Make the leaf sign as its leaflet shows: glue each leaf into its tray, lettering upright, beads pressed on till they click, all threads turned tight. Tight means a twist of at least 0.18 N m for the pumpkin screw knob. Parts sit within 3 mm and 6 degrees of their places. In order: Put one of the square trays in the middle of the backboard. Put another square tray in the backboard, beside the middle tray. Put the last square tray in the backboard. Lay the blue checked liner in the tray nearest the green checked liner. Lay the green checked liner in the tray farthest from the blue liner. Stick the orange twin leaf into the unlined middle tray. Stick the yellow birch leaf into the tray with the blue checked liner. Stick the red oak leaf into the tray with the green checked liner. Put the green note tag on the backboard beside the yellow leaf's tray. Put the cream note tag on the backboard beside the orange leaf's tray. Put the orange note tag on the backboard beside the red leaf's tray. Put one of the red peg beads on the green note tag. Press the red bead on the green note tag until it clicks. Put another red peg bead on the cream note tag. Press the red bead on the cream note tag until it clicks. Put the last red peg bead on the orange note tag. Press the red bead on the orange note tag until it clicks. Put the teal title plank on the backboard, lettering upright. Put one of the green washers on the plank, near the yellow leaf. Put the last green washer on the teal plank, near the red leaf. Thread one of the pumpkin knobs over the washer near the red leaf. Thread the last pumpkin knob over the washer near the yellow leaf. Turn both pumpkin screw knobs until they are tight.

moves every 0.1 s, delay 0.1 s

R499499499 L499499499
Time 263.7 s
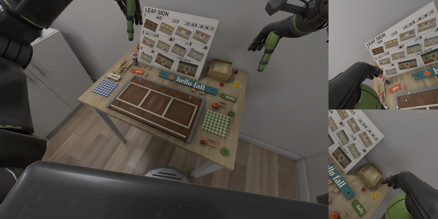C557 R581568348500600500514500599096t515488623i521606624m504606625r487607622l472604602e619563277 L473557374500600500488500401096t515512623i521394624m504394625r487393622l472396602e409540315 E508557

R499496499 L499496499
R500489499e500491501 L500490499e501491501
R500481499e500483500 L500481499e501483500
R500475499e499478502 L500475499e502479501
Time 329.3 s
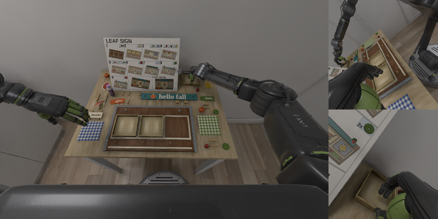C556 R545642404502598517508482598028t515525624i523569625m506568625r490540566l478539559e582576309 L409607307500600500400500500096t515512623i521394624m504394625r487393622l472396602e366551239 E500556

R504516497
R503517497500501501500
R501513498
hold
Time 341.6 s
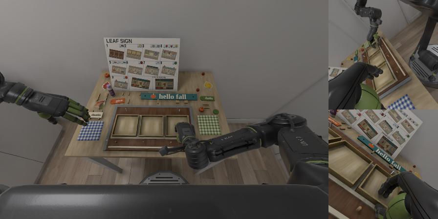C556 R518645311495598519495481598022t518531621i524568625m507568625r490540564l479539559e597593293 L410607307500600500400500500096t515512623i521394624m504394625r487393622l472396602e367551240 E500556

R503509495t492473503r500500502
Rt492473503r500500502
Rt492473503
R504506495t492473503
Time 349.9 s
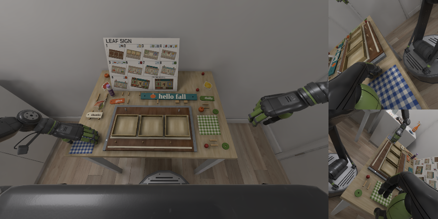C556 R591606307501600500400501503028t515525624i524568625m507568625r490540566l479539560e634553239 L400652304502600500400502497096t515516621i521391622m504389624r488392621l472395602e367561247 E500556

Lt501493502i500502501m500505501
Lt500492502i500503501
Li500503501
L495501500t500494502r500503500l500502501
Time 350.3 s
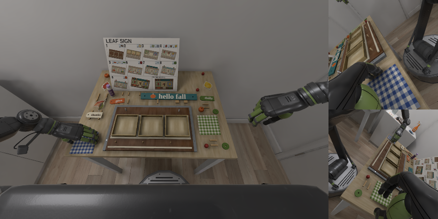C556 R591606307501600500400501503028t515525624i524568625m507568625r490540566l479539560e634553239 L400652304501600500400501497096t515512622i521393623m504391624r488393622l472395602e367561247 E500556

L487502500500501500500
L479502500t500495501i500503501m500508501r500503500l500502501
L475503500500501500500t500495502i500505503m500507502r500506500l500504502
L475503500500501500500t500498501i500504502r500499500l500500501
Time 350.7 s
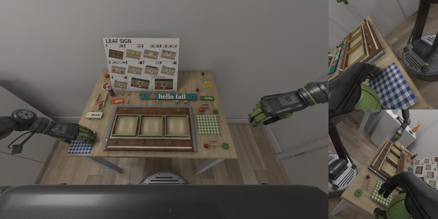C556 R591606307501600500400501503028t515525624i524568625m507568625r490540566l479539560e634553239 L392651304502600500400502499096t515507624i521395624m504393624r488398622l472399604e367561247 E500556

L478503500t500500501i500502501m500505501r500503500l500503502
L484503499500501501500t500501500
Li500501500
Lt500501500
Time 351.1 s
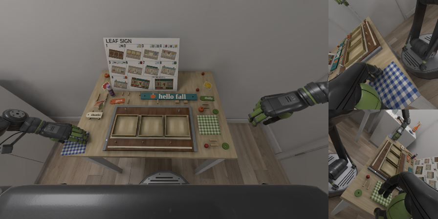C556 R591606307501600500400501503028t515525624i524568625m507568625r490540566l479539560e634553239 L386651304503600500400503500096t515507624i521395624m503393624r488401622l472402605e367562248 E500556

hold
Li500501501
Lt500501500i500499500m501503501r500499499l500498499
Lt500506497i500496498m501499499r500493498l500493496
Lt500511495i500491495m501494497r500486496l501490494
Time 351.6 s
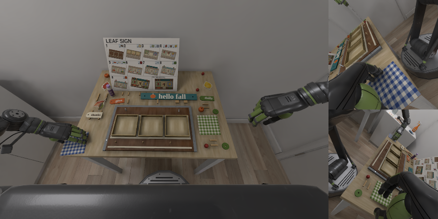C556 R591606307501600500400501503028t515525624i524568625m507568625r490540566l479539560e634553239 L386651304503600500400503500096t515509624i521395624m504392624r488400621l472401605e367562248 E500556

Lt500511495i500490495m500493497r500486496l500489492
Li500493496m500494498
Lt500503498i500498498m500495498l500496497
Li500501500l499496497
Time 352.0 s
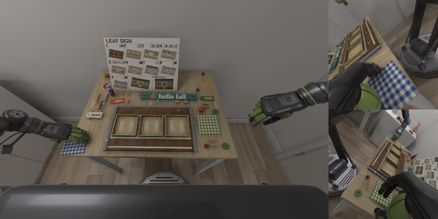C556 R591606307501600500400501503028t515525624i524568625m507568625r490540566l479539560e635553239 L386652304502600500400502500096t515521619i521385619m504385621r488385617l473391599e367562248 E500556

L500499500m501500500
hold
Lm500502501
L500496500
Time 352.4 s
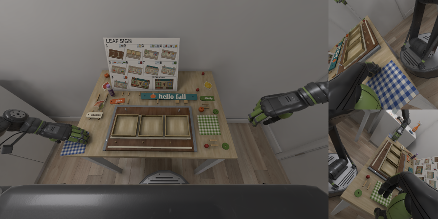C556 R591606307501600500400501503028t515525624i524568625m507568625r490540566l479539560e634553239 L386652304501600500400501500096t515521618i521386619m504384620r488385617l472389597e367562248 E500556

L500491500
L502486498500497500500
L506482496500493500500l500499499
L508486495500491500500
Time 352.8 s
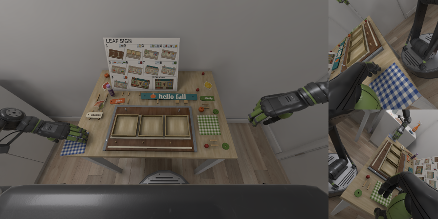C556 R591606307501600500400501503028t515525624i524568625m507568625r490540566l479539560e635553239 L387647303501600500400501495096t515521618i521386619m504385621r488385617l472389598e367558244 E500556

L507495496500493500500
L504501498500496500500
L501501499500498500500l499497498
hold
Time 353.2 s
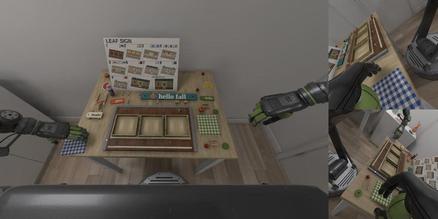C556 R591606307501600500400501503028t515525624i524568625m507568625r490540566l479539560e634553239 L389646302501600500401501487096t515521618i521386619m504385621r488385617l472390598e366555243 E500556

hold
hold
L501507500t500498501i500501500m500501500r500501501l500502501
L501514501499499500500t500493502i500503501m500502500
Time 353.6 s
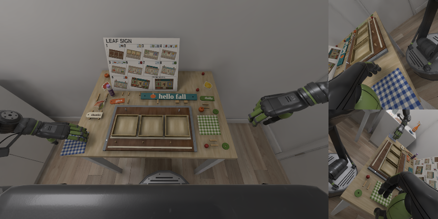C556 R591606307501600500400501503028t515525624i524568625m507568625r490540566l479539560e634553239 L389647302501600500401501487096t515521618i521386619m504385621r488385617l472388597e366556243 E500556

L500513500t500498500i501500500m500501500
L500509500t500496502i500501501m500501501
L500505500t500494502i500503501m500502501
Lt500493503
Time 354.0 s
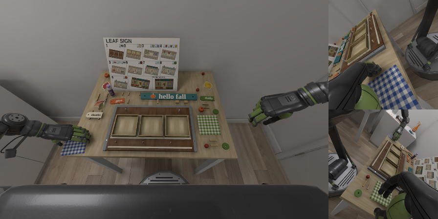C556 R591606307501600500400501503028t515525624i524568625m507568625r490540566l479539560e635553239 L389652302501600499401501486096t515515620i521389620m504387621r488386618l472389597e367559245 E500556

Lt500504499i500499500m500499500
Lt500507498m500499500
Lt500502501i500501502m500504503r500506503l500505504
Lt500497502i500504502
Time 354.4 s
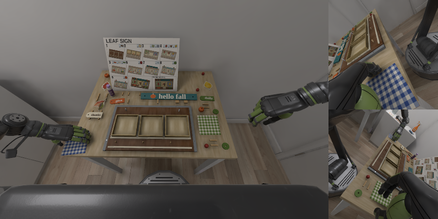C556 R591606307501600500400501503028t515525624i524568625m507568625r490540566l479539560e634553239 L389652302501600499401501486096t515518620i521388621m504387622r488387619l471390598e367559245 E500556

Lt500495503i500506503m500505503r500505503l500505504
L500500499500500500500t500495502i500503501m500502500
Lt500492502i500503501m500503500
Lt500492502i500503501m500503500r500504500l501502501
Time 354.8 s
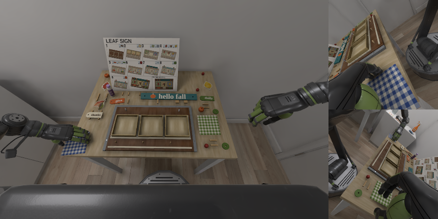C556 R591606307501600500400501503028t515525624i524568625m507568625r490540566l479539560e634553239 L389652302502600499401502486096t515512623i521392623m504389623r488392622l471395602e366559245 E500556

L499500500i500504502m500503501
L497500500500504500500
L494501500500508500500
L493501500500509501500t500494502i500507502m500506502r500504500l500503502
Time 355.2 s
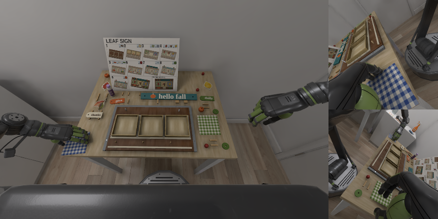C556 R591606307501600500400501503028t515525624i524568625m507568625r490540566l479539560e634553239 L388652303503600499400503492096t515508624i521393624m504390623r488396621l472397603e367560246 E500556

L493501500500508501500t500496501i500506502
L495502499500505501500t500499501i500504502m500505502r500503500
Lt500501500i500502501
Lm501504501
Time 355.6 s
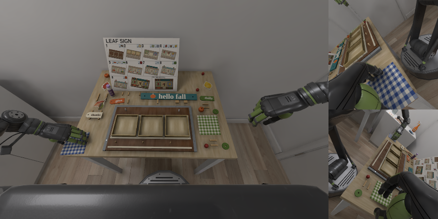C556 R591606307501600500400501503028t515525624i524568625m507568625r490540566l479539560e634553239 L386651303503600500400503500096t515506625i520396625m503391624r488400621l472400605e367561247 E500556

Lt500501499i501501500
L498502499t500502499m501503501
Lt500505498i501498499m501501500r500497499l500497498
Lt500510496i500491496m500496497r500490497l500494497
Lt500513494i500489495m500494496r500486496l500491494
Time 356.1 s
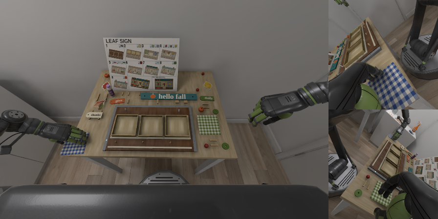C556 R591606307501600500400501503028t515525624i524568625m507568625r490540566l479539560e634553239 L386651303503600500400503500096t516509623i521397625m504391624r488398621l473400604e367561247 E500556

Li500489494m500494496
Li501488493m500496498l500494496
L501499499i501490493m500499500r500498499
L501495499i501490492
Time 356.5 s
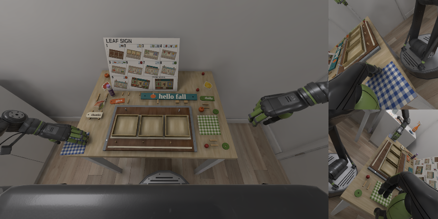C556 R591606307501600500400501503028t515525624i524568625m507568625r490540566l479539560e635553239 L386652302502600499400502500096t515521618i521386621m504385620r488385617l473393600e367561247 E500556

L501489500t501500500i500499497l499496497
L504484500500497500500t499500500i500504502
L508482500500494500500t499500500
L508489499500494500500l499497498
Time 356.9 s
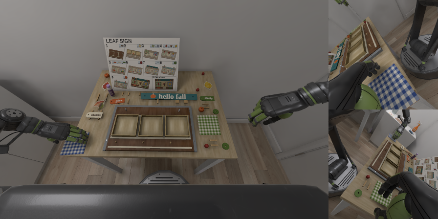C556 R591606307501600500400501503028t515525624i524568625m507568625r490540566l479539560e635553239 L387647302502600499400502497096t515521618i521384618m504385621r488385617l473390599e366557244 E500556

L507498499500496500500
hold
hold
L500500500
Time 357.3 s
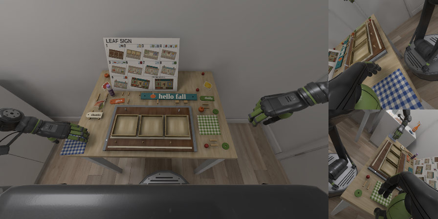C556 R591606307501600500400501503028t515525624i524568625m507568625r490540566l479539560e634553239 L389646302501600499400501492096t515521618i521386619m504385621r488384617l472388597e366557243 E500556

hold
hold
hold
L499507499t500499500m500501500r500502501l500501501
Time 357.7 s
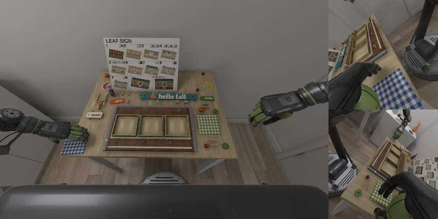C556 R591606307501600500400501503028t515525624i524568625m507568625r490540566l479539560e634553239 L389646302502600499400502492096t515521618i521386619m504385621r488384617l472388597e366557244 E500556

L499513499500499500500t500494502i500502501m500502501
L500513499t500499500i499500500m500501500
L500510499t500497502i500502501m500501501
Lt500494502i500503501m500502500
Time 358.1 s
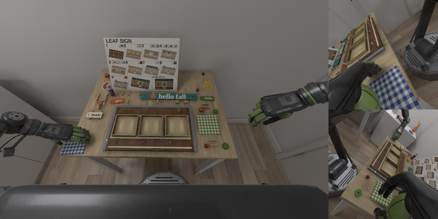C556 R591606307501600500400501503028t515525624i524568625m507568625r490540566l479539560e635553239 L389651302502600499400502491096t515518619i521387619m504387621r488386618l472389597e367559245 E500556

Lt500492503i500504502m500502501
L500499499t500504499i500499500m500499500
hold
Lt500502501i500502502m500504503r500505503l500507505
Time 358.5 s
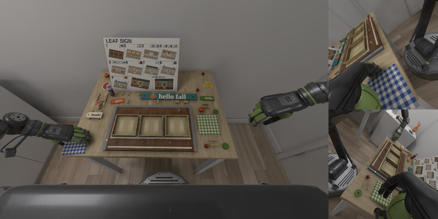C556 R591606307501600500400501503028t515525624i524568625m507568625r490540566l479539560e634553239 L389652302502600499400502491096t515517620i521388620m504387621r488386618l472389597e367560245 E500556

Lt500496503
L500499500i500506503m500505503r500505503l500505503
Lt501494502m500503501
L499500500t500492503i500504502m500504501
